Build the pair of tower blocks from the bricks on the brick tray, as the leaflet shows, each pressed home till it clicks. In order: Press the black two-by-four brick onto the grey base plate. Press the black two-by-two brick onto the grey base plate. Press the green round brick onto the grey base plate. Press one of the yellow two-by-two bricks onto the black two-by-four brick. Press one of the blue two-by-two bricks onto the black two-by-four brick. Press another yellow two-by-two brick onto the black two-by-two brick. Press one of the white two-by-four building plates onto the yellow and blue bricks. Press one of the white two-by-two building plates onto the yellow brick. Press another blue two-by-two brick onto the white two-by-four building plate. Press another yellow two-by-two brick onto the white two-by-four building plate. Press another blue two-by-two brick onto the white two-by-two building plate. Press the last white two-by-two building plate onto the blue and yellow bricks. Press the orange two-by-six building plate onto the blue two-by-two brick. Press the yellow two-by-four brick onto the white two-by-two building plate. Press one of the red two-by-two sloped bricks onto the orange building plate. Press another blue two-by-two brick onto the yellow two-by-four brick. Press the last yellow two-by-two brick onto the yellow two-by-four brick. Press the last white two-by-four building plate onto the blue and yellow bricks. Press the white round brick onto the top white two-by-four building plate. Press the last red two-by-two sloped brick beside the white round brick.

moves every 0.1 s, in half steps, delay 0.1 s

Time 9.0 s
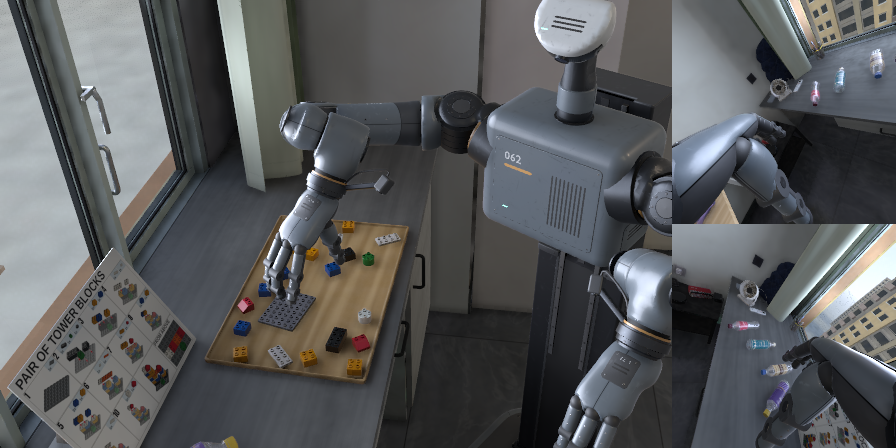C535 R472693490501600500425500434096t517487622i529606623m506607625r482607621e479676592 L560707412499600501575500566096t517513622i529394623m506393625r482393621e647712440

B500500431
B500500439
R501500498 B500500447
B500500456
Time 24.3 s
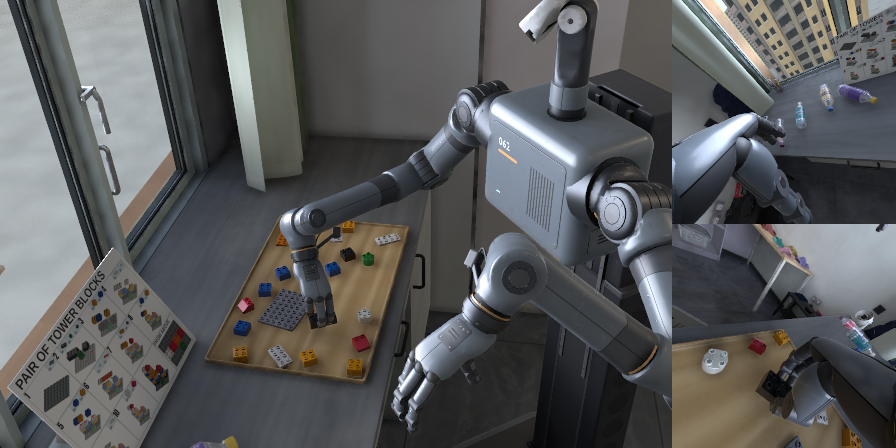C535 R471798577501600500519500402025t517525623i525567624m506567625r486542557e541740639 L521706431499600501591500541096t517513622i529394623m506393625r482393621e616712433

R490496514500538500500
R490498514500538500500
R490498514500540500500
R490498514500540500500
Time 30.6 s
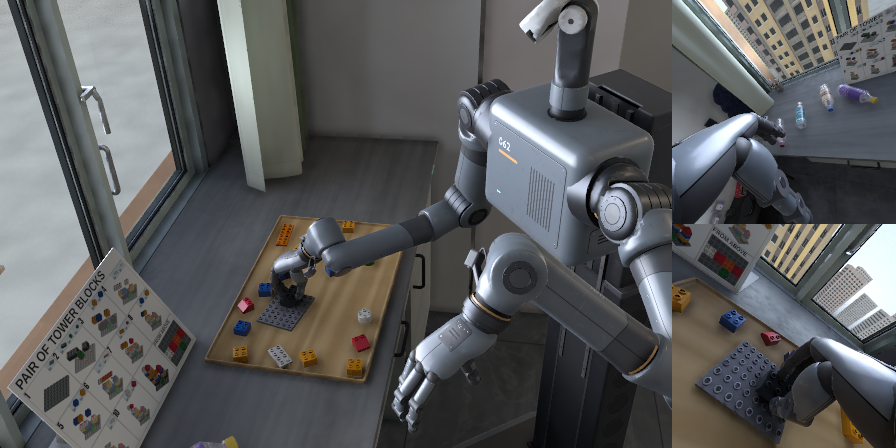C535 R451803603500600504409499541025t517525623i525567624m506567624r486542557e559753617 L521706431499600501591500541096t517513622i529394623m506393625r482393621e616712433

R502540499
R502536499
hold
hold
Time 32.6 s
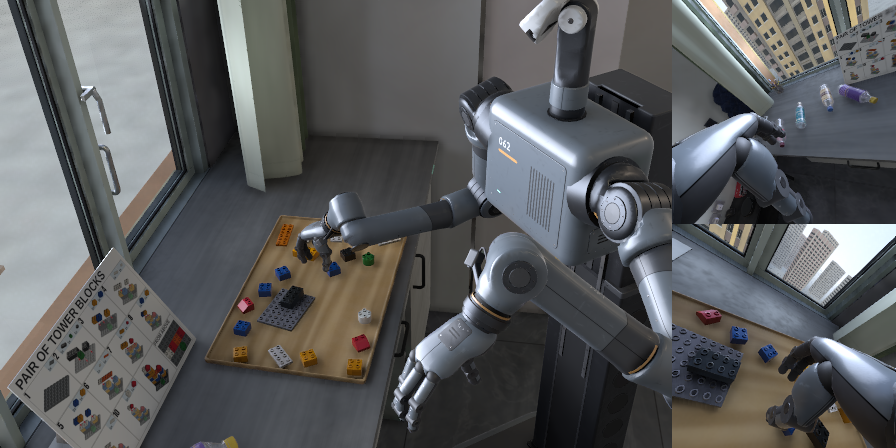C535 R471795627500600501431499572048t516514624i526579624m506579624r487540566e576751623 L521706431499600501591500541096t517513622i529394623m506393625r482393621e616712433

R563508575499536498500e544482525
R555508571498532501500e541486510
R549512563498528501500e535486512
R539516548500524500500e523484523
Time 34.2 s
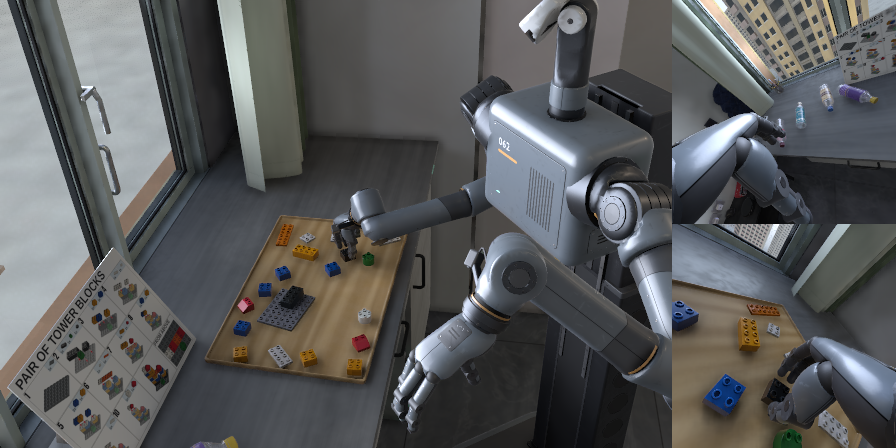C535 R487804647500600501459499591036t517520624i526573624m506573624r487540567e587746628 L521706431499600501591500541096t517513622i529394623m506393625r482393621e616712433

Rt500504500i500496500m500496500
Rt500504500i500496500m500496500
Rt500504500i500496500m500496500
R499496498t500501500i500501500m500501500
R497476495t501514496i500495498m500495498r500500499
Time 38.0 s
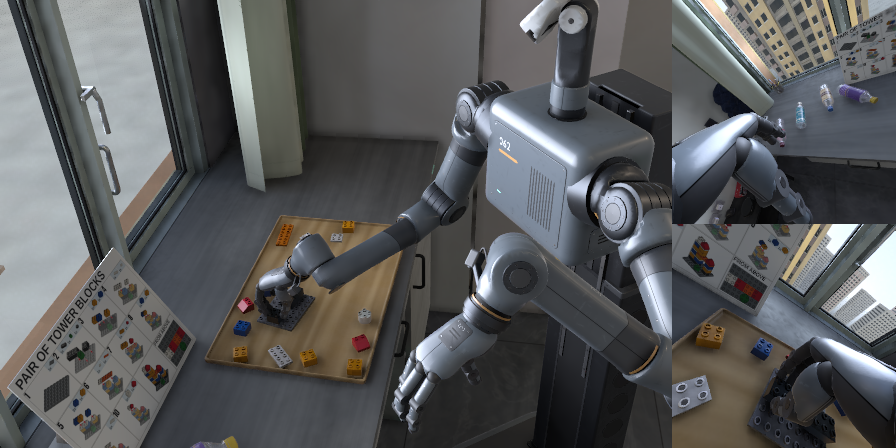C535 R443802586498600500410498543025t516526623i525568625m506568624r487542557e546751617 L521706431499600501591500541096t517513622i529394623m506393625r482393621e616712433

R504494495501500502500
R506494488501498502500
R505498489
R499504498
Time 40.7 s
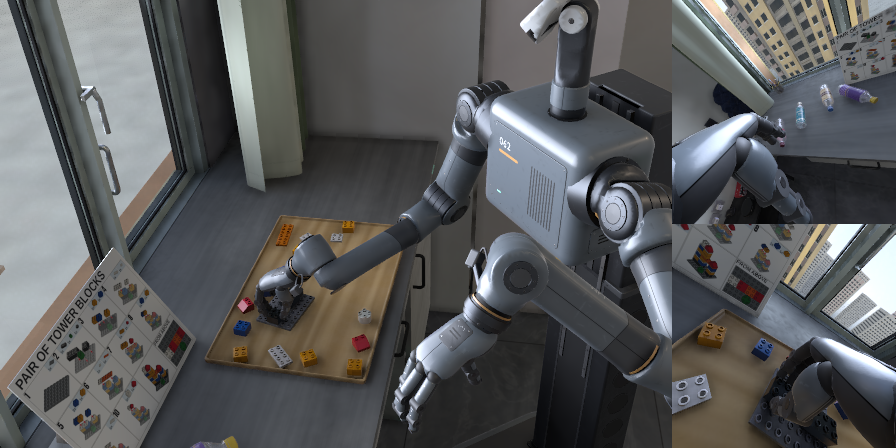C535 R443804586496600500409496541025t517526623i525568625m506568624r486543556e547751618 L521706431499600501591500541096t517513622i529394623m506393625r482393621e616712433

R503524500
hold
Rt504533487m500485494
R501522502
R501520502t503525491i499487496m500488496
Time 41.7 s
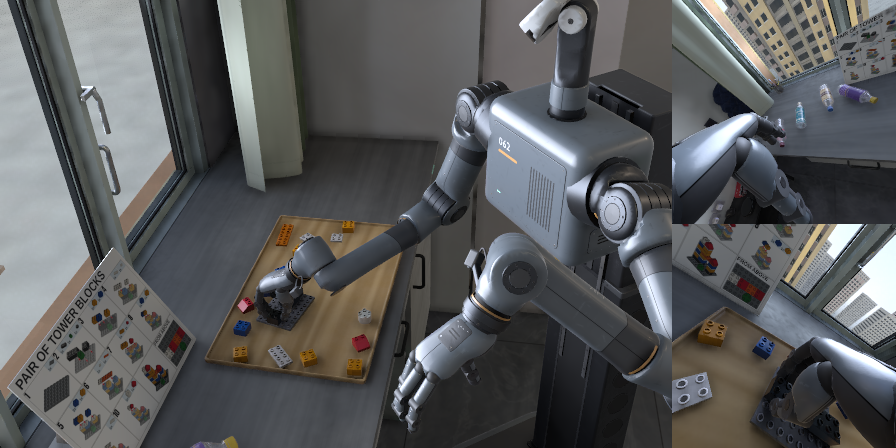C535 R443804586496600500409496541029t516524623i526570625m506570624r486543556e546751619 L521707431499600501591500541096t517513622i529394623m506393625r482393621e616712433

R502492499t500494500i501505500m500506500r500499502
R504478502t500489500i501509500m500510500r500499505
R509462509500502500500t500492500i501507500m500507500r500499505
R531460530499508498500r500499505
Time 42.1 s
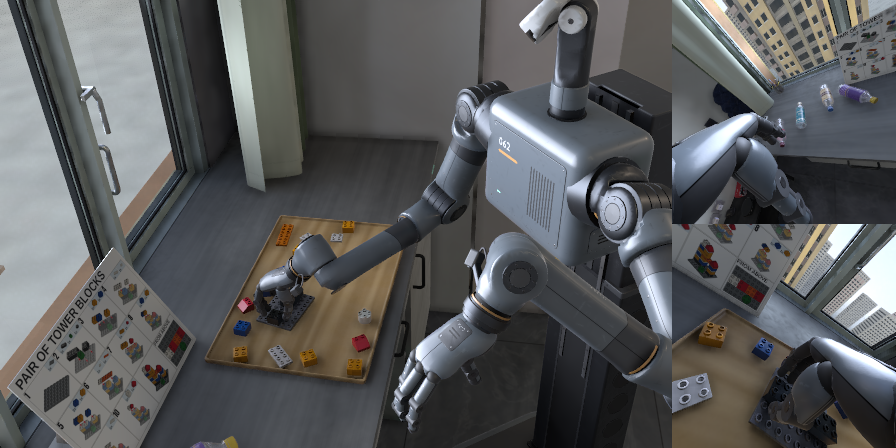C535 R443801587496600500409496541045t516516623i526577625m506578624r487542560e548751619 L521706431499600501591500541096t517513622i529394623m506393625r482393621e616712433

R554472552500512497500r500499505
R569482566502516499500r500499504
R574490570500516500500r500499503e573494537
R577496571499518498500e577490536
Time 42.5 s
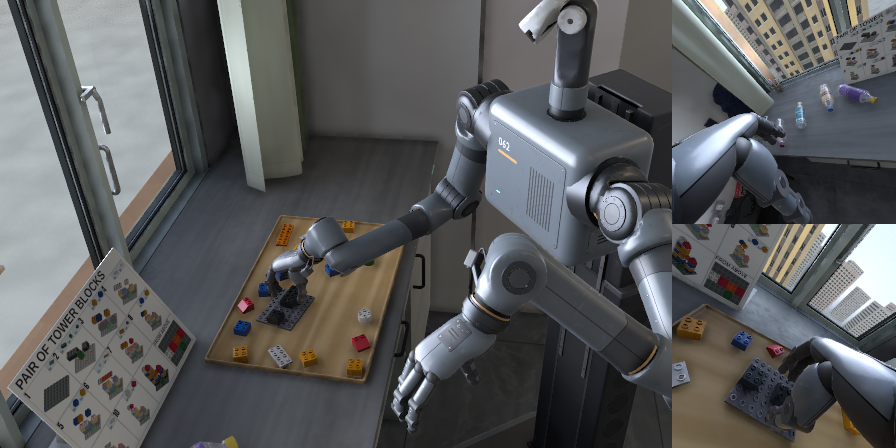C535 R455795598497600500413497550049t516514623i527579625m506579624r487541565e561751626 L521706431499600501591500541096t517513622i529394623m506393625r482393621e616712433

R574498570500518497500e577486529
R574500570500518497500e578484524
R574504570500518497500e578480521
R574506570500518497500e576476517
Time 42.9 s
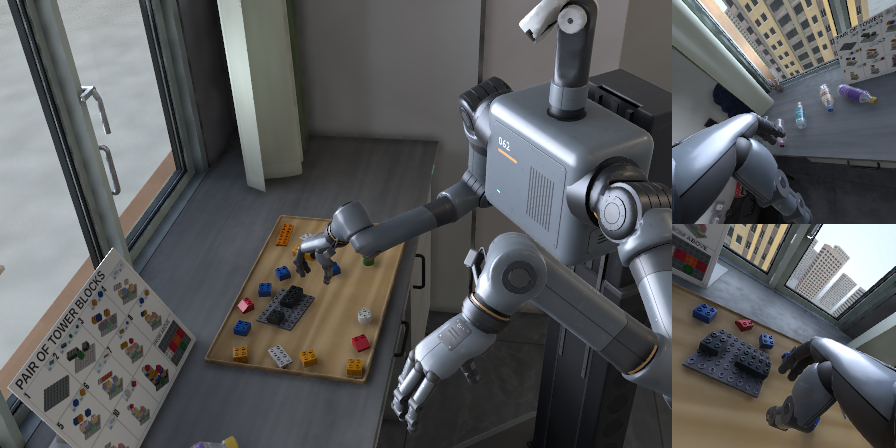C535 R471794613498600500420498561049t516514623i527579625m506579624r487540566e578747632 L521706431499600501591500541096t517513622i529394623m506393625r482393621e616712433

R575506572500518497500e578472516
R573506569499516498500e575470513
R572508567499516498500e572468508
R567510560502516499500e563468502
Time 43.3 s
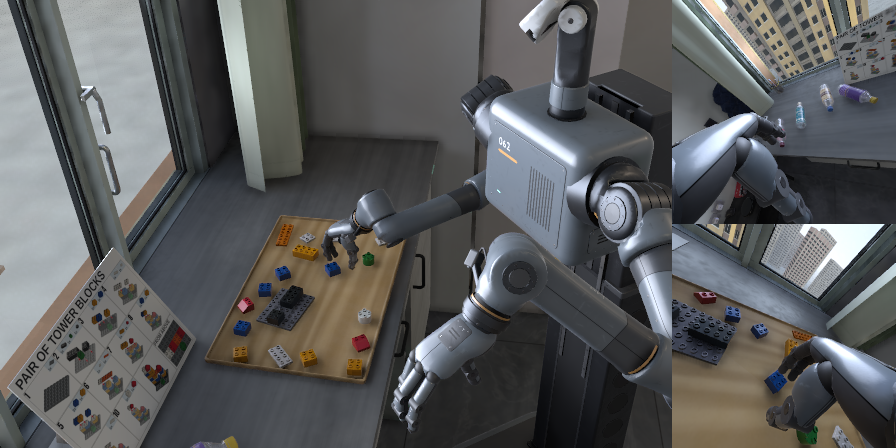C535 R487796628499600500429499570049t516514623i527579625m506579624r487540566e594740635 L521706431499600501591500541096t517513622i529394623m506393625r482393621e616712433

R558512555502514499500
R544514542499510498500
R532514531499508498500
R517508517
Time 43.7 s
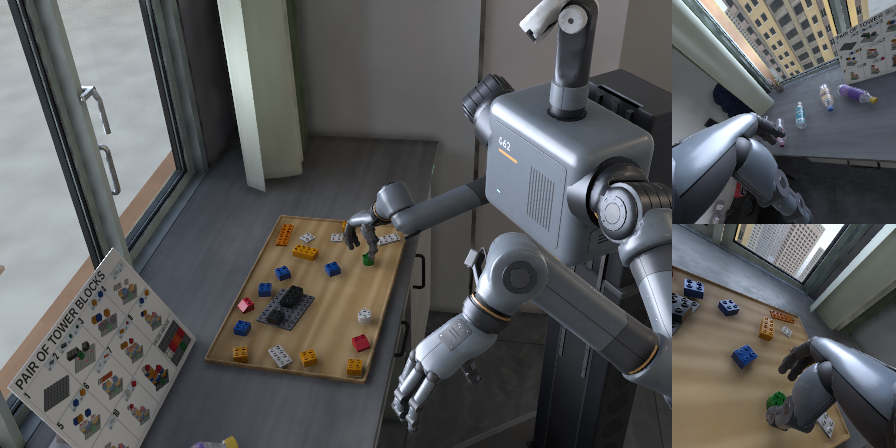C535 R499798639499600500436500577049t516514623i527579625m506579624r487540566e603735634 L521706431499600501591500541096t517513622i529394623m506393625r482393621e616712433

hold
R500500500
hold
R500502500t501503500i500497500m500498500
R500512500t501505500i500495500m500496500
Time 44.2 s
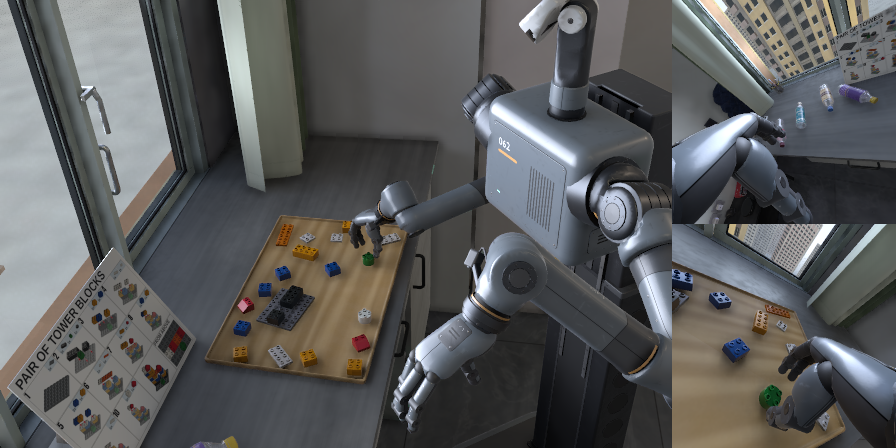C535 R500799640500600500436500577048t516514623i527579625m506579624r487540566e604735634 L521706431499600501591500541096t517513622i529394623m506393625r482393621e616712433

R498522501t500505500m500496500
R498526501t500504500i500495500m500496500
R500524500t500504500i500495500m500496500
R502520499i500495500m500496500
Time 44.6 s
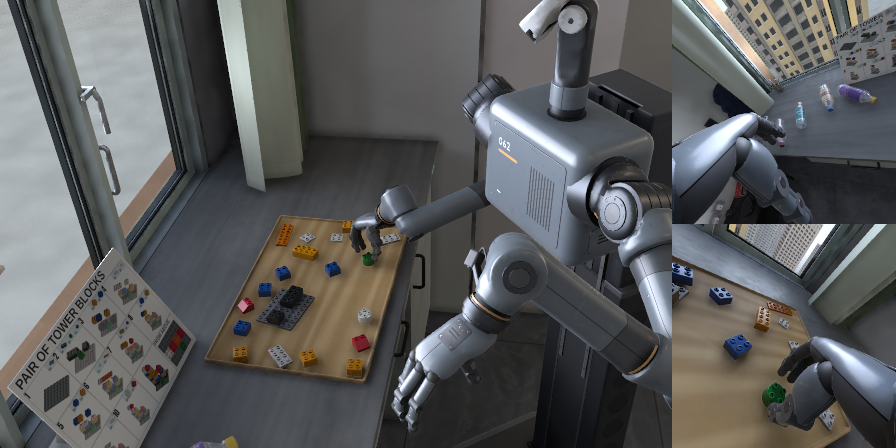C535 R500803640500600500436500577038t517519623i526573625m506574624r487540566e603736633 L521706431499600501591500541096t517513622i529394623m506393625r482393621e616712433

R500512500t500503500i500495500m500496500
R500506500t500503500i500495500m500496500
Rt500504500i500495500m500496500
Ri500495500m500496500
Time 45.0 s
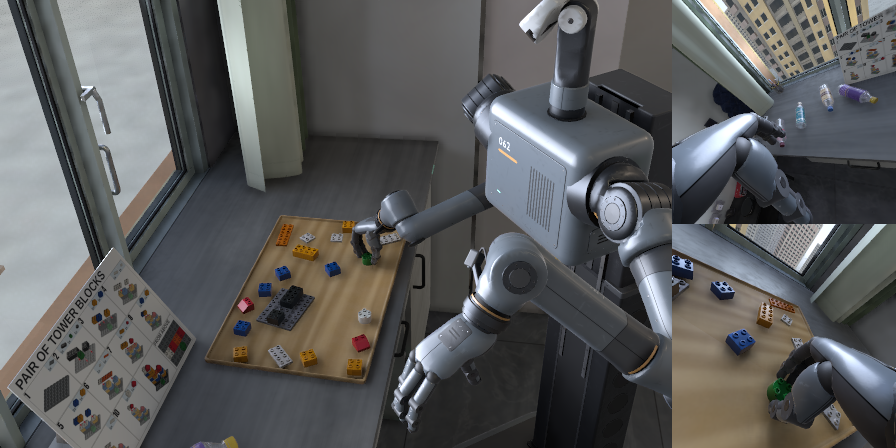C535 R500805640500600500436500577029t517523623i525567625m506569624r487540566e603736633 L521706431499600501591500541096t517513622i529394623m506393625r482393621e616712433

R499496498t500499500i500500499m500496500
R496476498i500500499m500496500e497496510
R487454492500498500500i500501500m500496500e493496515
R464448474502494499500t501514498i499493499m500497499r500500499e472510512
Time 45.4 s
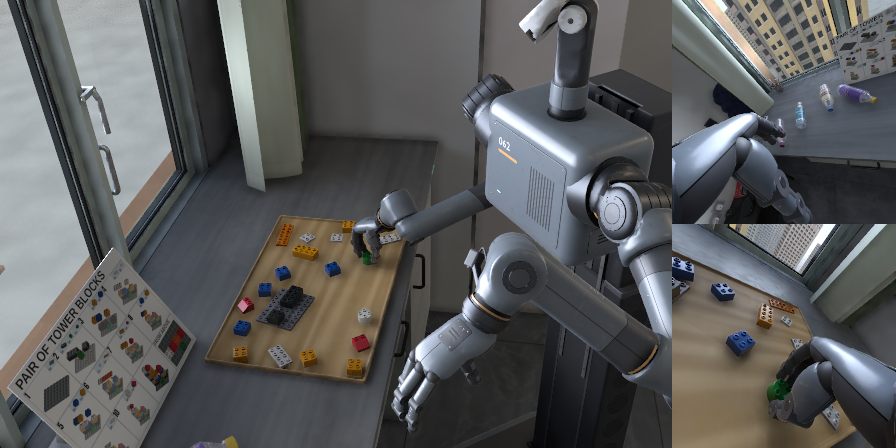C535 R500802640500600500436500577028t517521624i525567624m506565624r487540566e603736634 L521706431499600501591500541096t517513622i529394623m506393625r482393621e616712433

R439452455502488499500t502525493i499488497m500493496r500500497e445526509
R419464444500484500500t501518496i499492498m500495497e426534506
R411474440500484500500t502518495i499490497m500492497r500500497e415536501
R409482437500484500500t502521494i499488496m500490496r500500497e408534494
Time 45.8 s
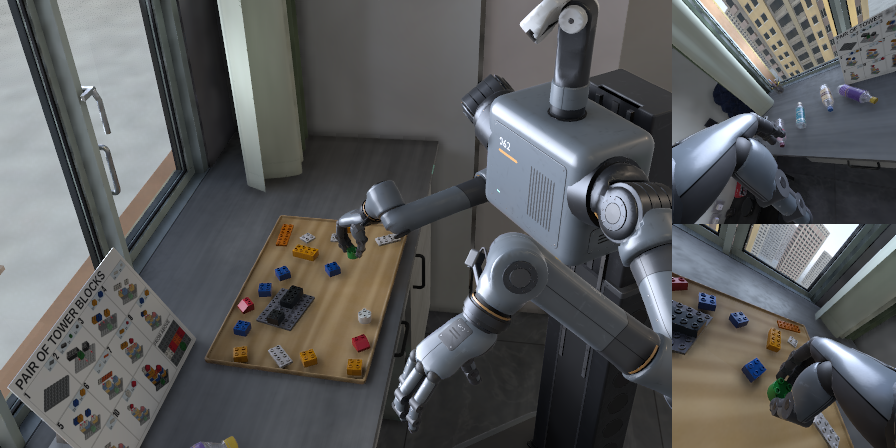C535 R486793630500600500430500571024t516525623i525566625m506565624r487540564e588742635 L521706431499600501591500541096t517513622i529394623m506393625r482393621e616712433

R411488436500482500500t503523493i499487496m500489496r500500497e407530490
R410492434500482500500t503524493r500500497e405526486
R409496437500482500500t503525492i499487496r500500497e406520481
R409500437500482500500t503527491i499486496m500488495e408514477
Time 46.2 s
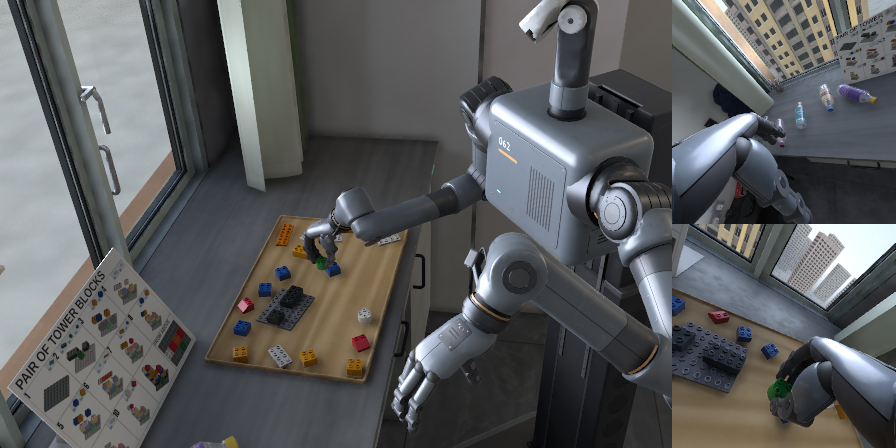C535 R466791616500600501421500561023t516525623i525565624m506565624r487540560e567748632 L521706431499600501591500541096t517513622i529394623m506393625r482393621e616712433

R409502437498482501500t504530489i499484495m500487494r500501498e410508473
R412508437498484501500t504532488i499482494m500485493e415502469
R416514439500484503500r500501499e420498466
R427522449501486502500r500501499e434496468
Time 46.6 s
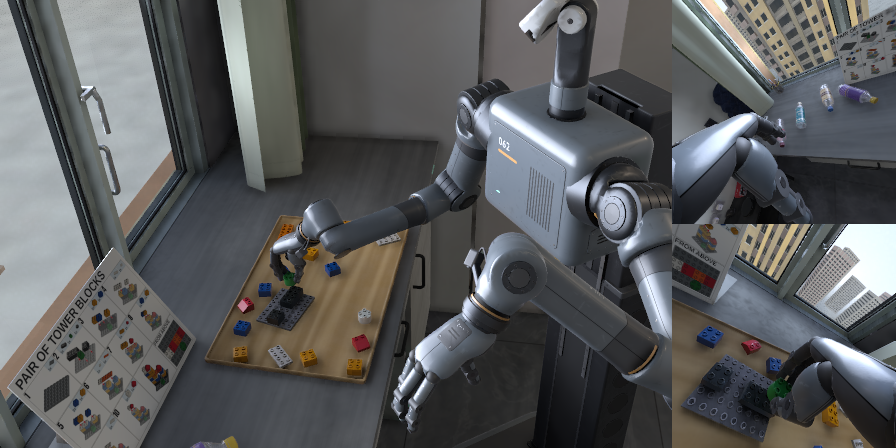C535 R447792603501600500414500551023t516526623i525566625m506565624r487541558e548749626 L521706431499600500591500541096t517513622i529394623m506393625r482393621e616712433

R445530463500490500500e450496474
R472536481498494501500
R493536497
R503522505
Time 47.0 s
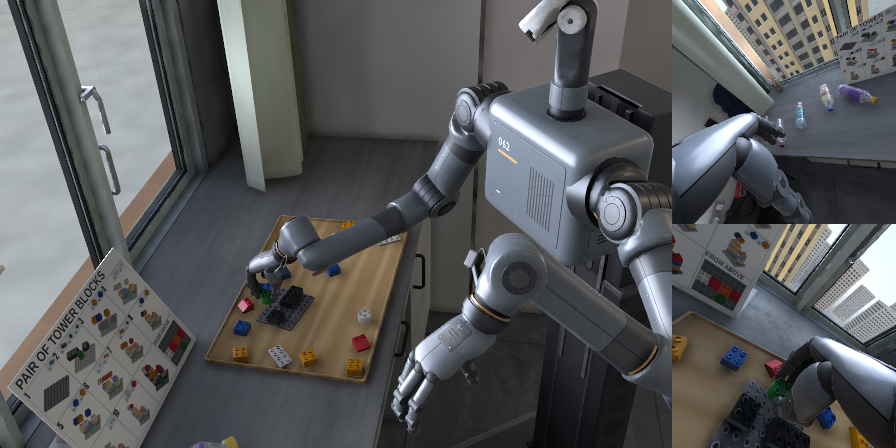C535 R437799596501600501411500545022t516526623i525566625m506565624r487542557e541748622 L521707430499600501591500541096t517513622i529394623m506393625r482393621e616712433

hold
hold
hold
R508502497497498502500
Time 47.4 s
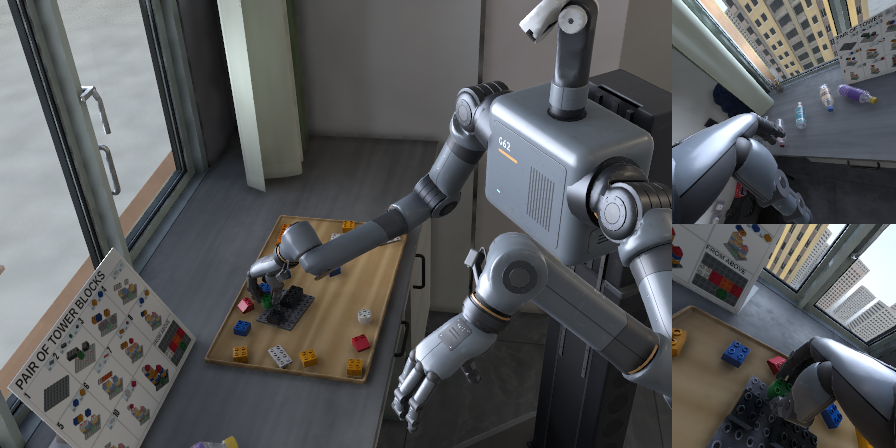C535 R437801597500600500411500545022t516526623i525566625m506565624r487542557e542748622 L521706431499600501591500541096t517513622i529394623m506393625r482393621e616712433

R514502495495496503500
R513504498
R507506500
R501508502
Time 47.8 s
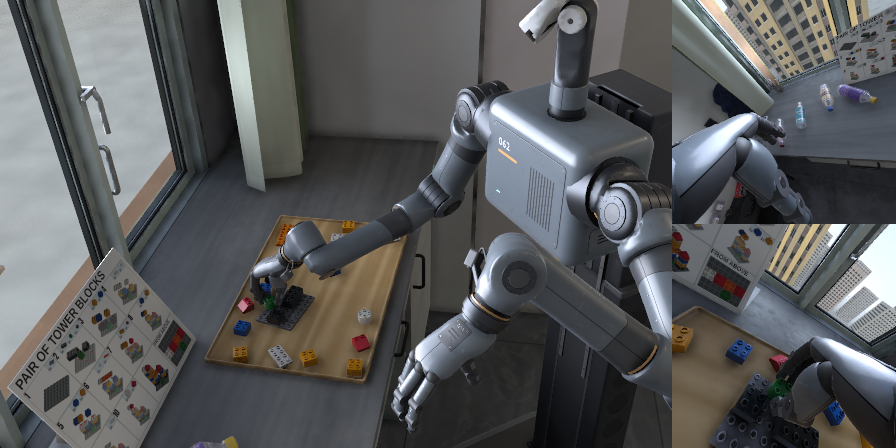C535 R440801596498600498410499544022t516526623i525566625m506565624r487542557e545749623 L521706431499600501591500541096t517513622i529394623m506393625r482393621e616712433

R498510504
R496508505
R496506505
hold
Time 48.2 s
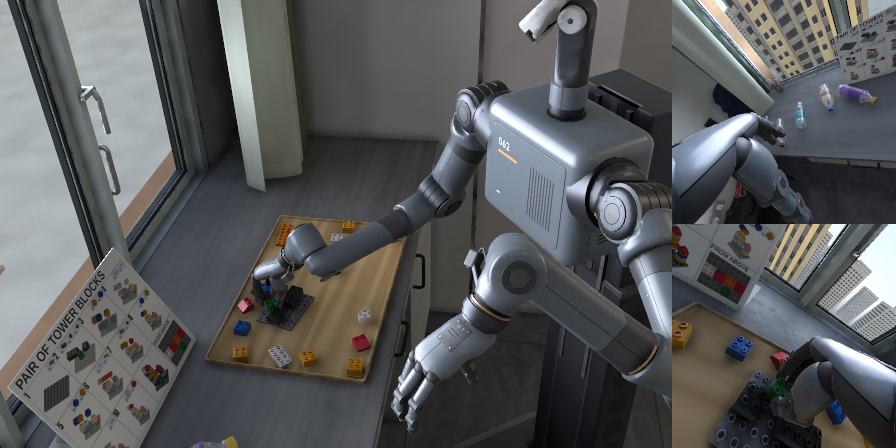C535 R439803597499600498410500544022t516526623i525566625m506565624r487542557e545749623 L521706431499600501591500541096t517513622i529394623m506393625r482393621e616712433

hold
hold
R500508500
R500516500
R503522500
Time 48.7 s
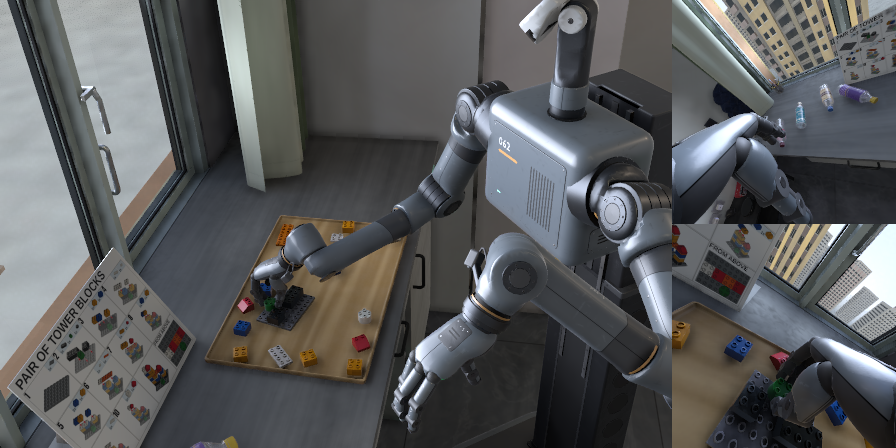C535 R439804597498600498410499544022t516526623i525565625m506564624r487542557e544749623 L521706431499600501591500541096t517513622i529394623m506393625r482393621e616712433

R501528502500500500500
R501524502
hold
hold
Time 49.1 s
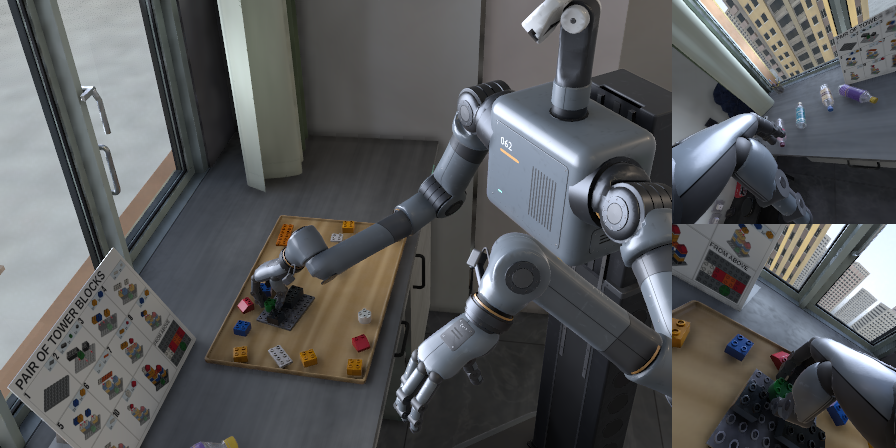C535 R439805597497600498410498543022t516525623i525565624m506564623r487542557e545749622 L522706430499600501591501541096t517513622i529394623m506393625r482393621e616712433

R503514500t503525492i499487496m500490496r500501500
R502506499t501509498i500496499m500496499
R500502500t500499500i500501500m500501500r500499500
R502500499t500499500i500501500r500499500
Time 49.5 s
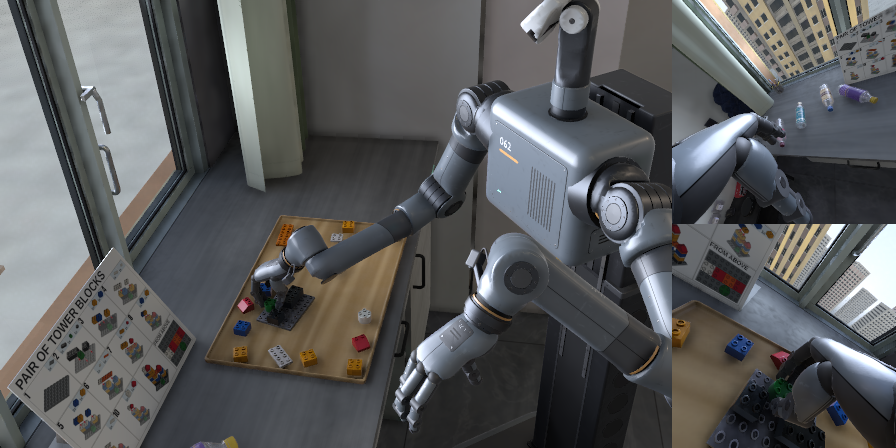C535 R439805597498600498410499543024t516524623i525566624m506565624r486543557e545749622 L521706431499600501591500541096t517513622i529394623m506393625r482393621e616712433

R502498499t500499500i500502500m500502500
R502494499t500498500i500502500m500502500
R505476497500498500500t500495500i501506500m500506500r500500502
R512458489t501490500i501511500m500511501r500499505
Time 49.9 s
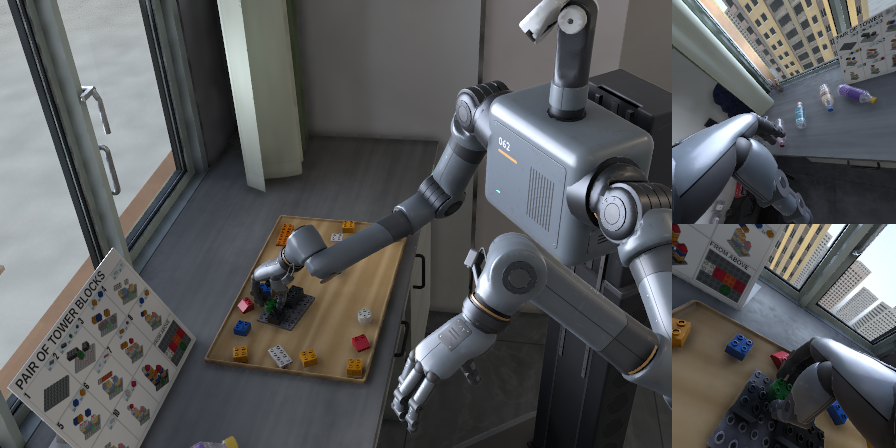C535 R439804597498600498410499543029t516522623i525568625m506568624r487542557e545749623 L521706431499600501591500541096t517513622i529394623m506393625r482393621e616712433

R532456465500494500500t501493500m500510501r500498506e517502507
R553466440502490499500r500499506e530506504
R569476424502486499500r500500505e537508496
R574484421502486499500m500501500e537510491
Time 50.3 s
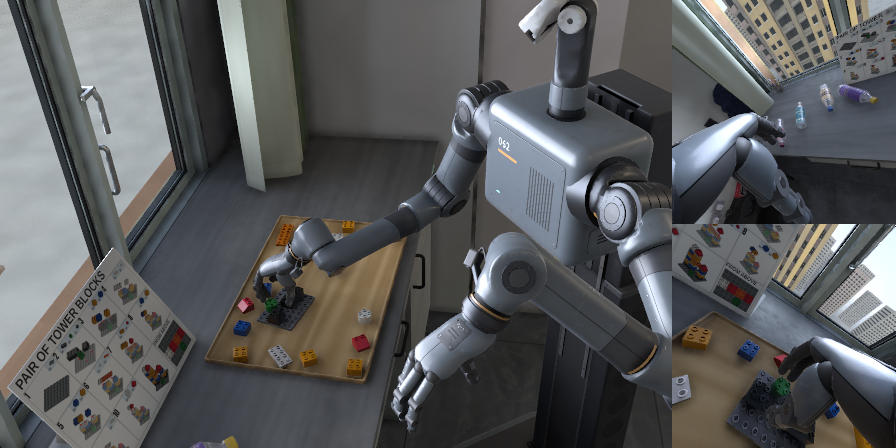C535 R447795588498600499408499538047t517514623i526579625m506578625r487540564e551750623 L521706431499600501591500541096t517513622i529394623m506393625r482393621e616712433

R576490420502486499500r500500502e536510489
R574494418500486497500e532508487
R574498421500486497500
R573500419500486500500
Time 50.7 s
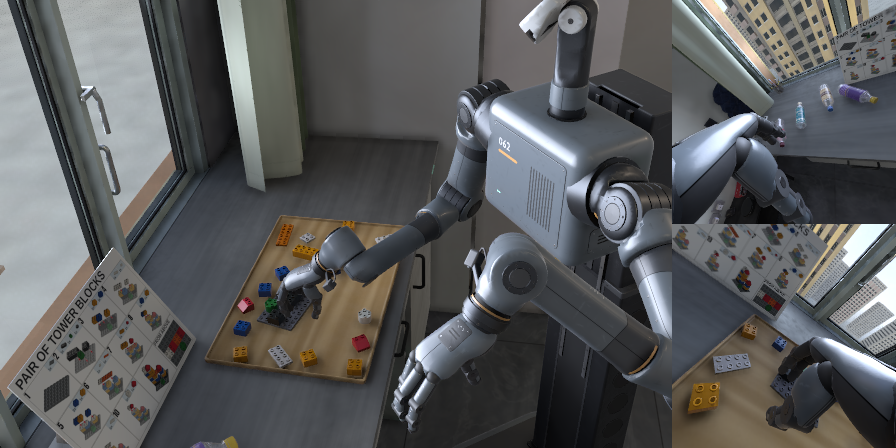C535 R463793570499600499404499528048t517514623i526579625m506579625r487540566e558752620 L521706431499600501591500541096t517513622i529394623m506393625r482393621e616712433

R574504418500484500500
R574508421500486497500
R569512427500486497500e517506483
R558516437502488499500e512504486
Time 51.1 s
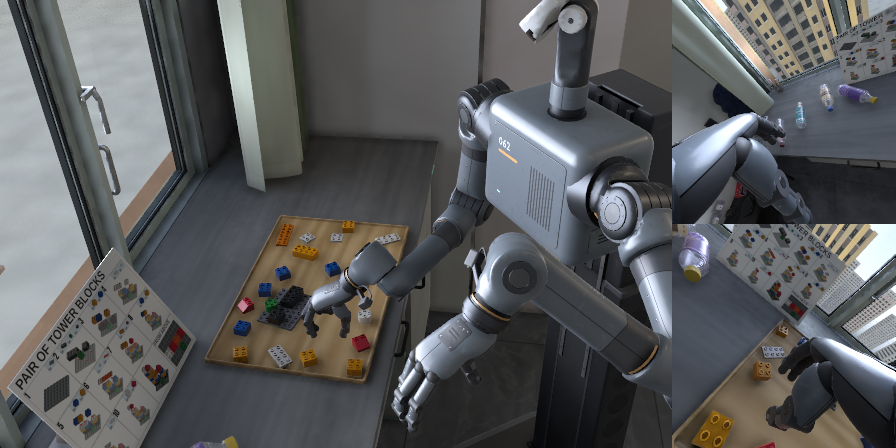C535 R479794553499600500402500518048t517514623i526579625m506579625r487540567e564753616 L521706431499600501591500541096t517513622i529394623m506393625r482393621e616712433

R544522452500492500500e509502489
R530526466499494498500
R516518484
hold
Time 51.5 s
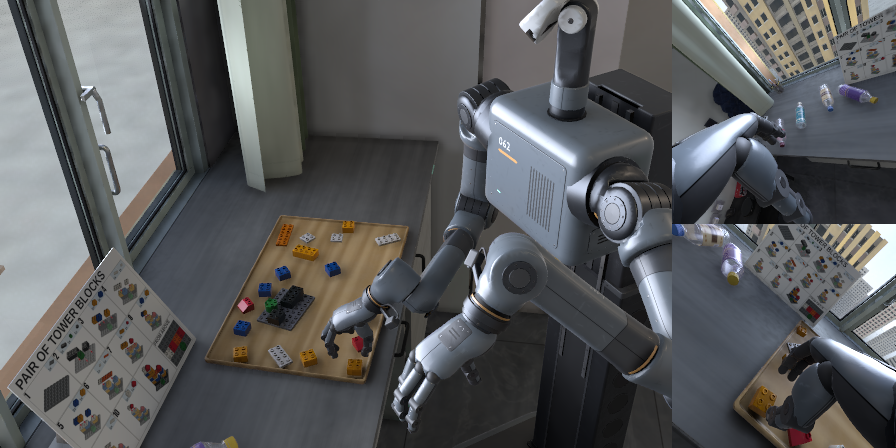C535 R488798544500600500401500512048t517514623i526579625m506579625r487540567e565754614 L521706431499600501591500541096t517513622i529394623m506393625r482393621e616712433

hold
R498500501
hold
hold
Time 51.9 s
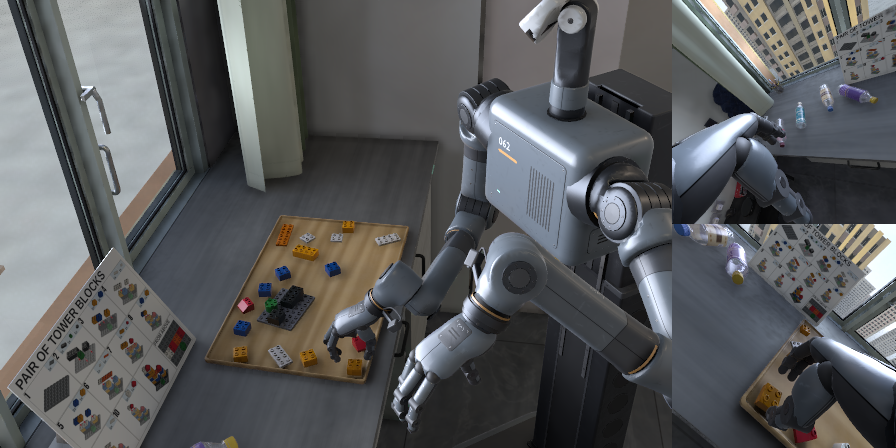C535 R488799544500600500401500512048t517514623i526579625m506579625r487540567e565754614 L521706431499600501591500541096t517513622i529394623m506393625r482393621e616712433

R500510500
R499522498
R498526497500502500500
R496524498
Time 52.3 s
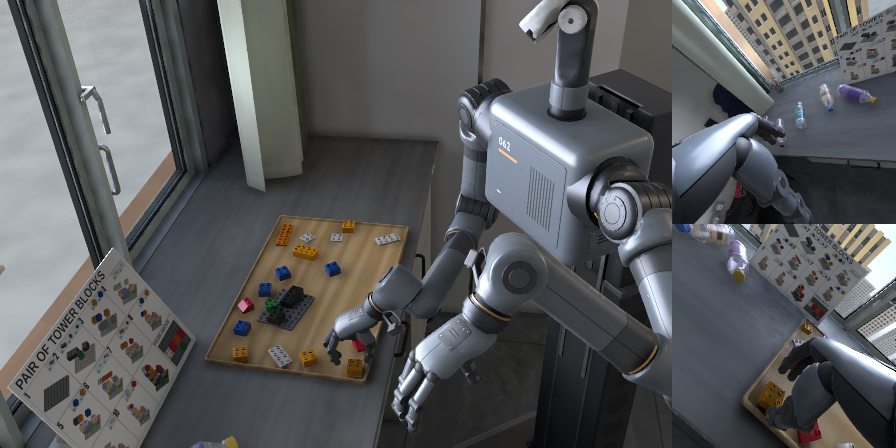C535 R488802543500600500401500512048t517514623i526579625m506579625r487540567e565754613 L521706431499600501591500541096t517513622i529394623m506393625r482393621e616712433

R493516500
R487508502
R485504503
R487504502
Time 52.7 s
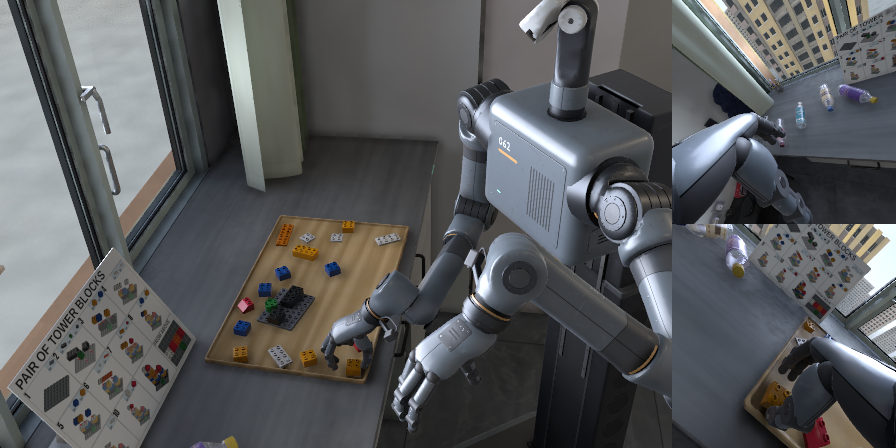C535 R486805544500600500401500513048t517514623i526579625m506579625r487540567e564754613 L521706431499600501591500541096t517513622i529394623m506393625r482393621e616712433

R484502502
R481500501
R480500502
R482500503
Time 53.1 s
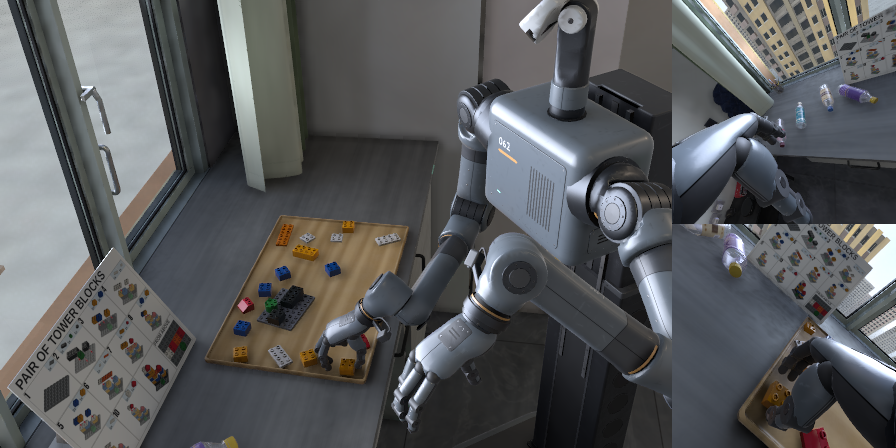C535 R482805544500600500401500513048t517514623i526579625m506579625r487540567e561754612 L521706431499600501591500541096t517513622i529394623m506393625r482393621e616712433

R491494501
R504488499
R510480500
R510476500
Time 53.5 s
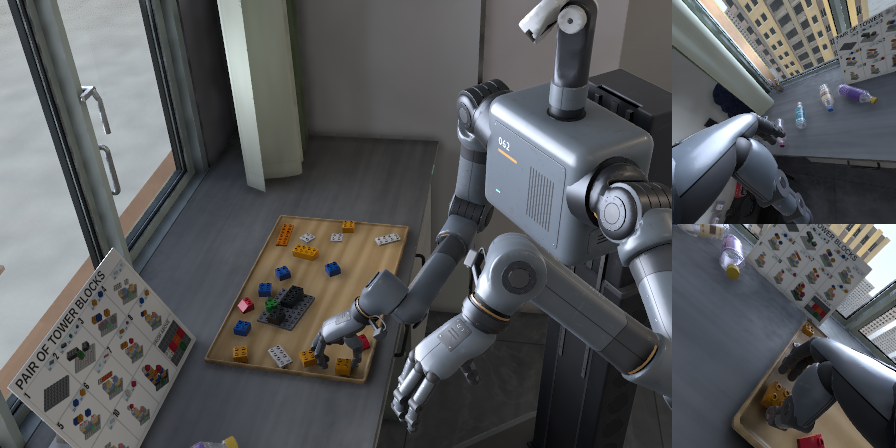C535 R482803544500600500401500513048t517514623i526579625m506579625r487540567e561754612 L521706431499600501591500541096t517513622i529394623m506393625r482393621e616712433

R504482499
hold
hold
hold
R503510500500506500500t500503500i500497500m500497500e491500501
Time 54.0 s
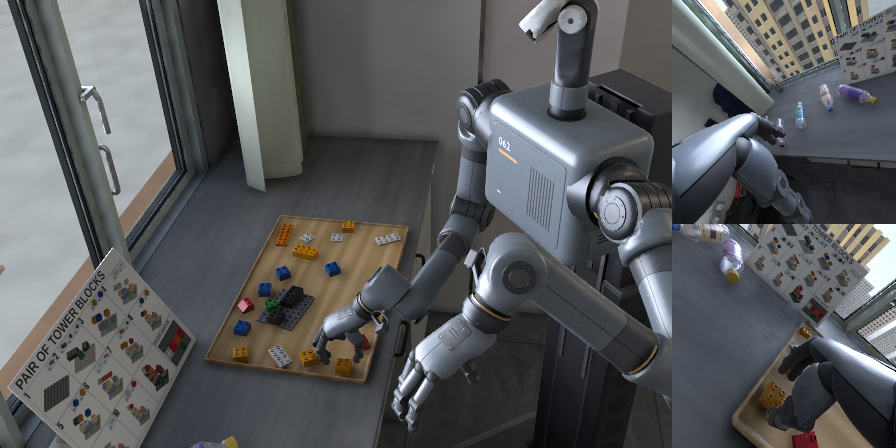C535 R482801544500600500401500513048t517514623i526579625m506579625r487540567e562754612 L521706431499600501591500541096t517513622i529394623m506393625r482393621e616712433

R503518500500510500500t500506500i500495500m500495500e488500501
R500520500500508500500m500495500e492500499
R498520501t500504500i500495500m500495500
R500516500t500503500i500495500m500495500
